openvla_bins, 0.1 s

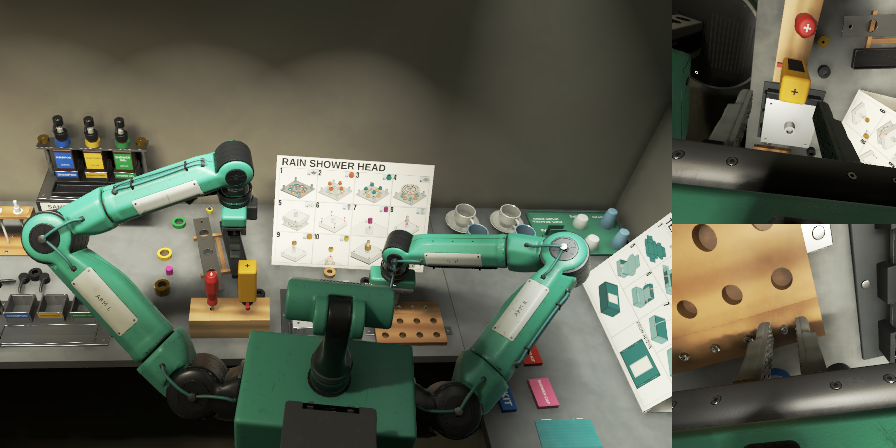R 130 209 1661, -9 72 69, -99 -10 -3, 22. L -213 37 1363, -9 72 68, -8 -69 72, 58. Base. Camera 1306, 9 -72 -69

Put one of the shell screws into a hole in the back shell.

128 128 128 128 128 128 1 128 128 128 128 128 128 135 128 128 128
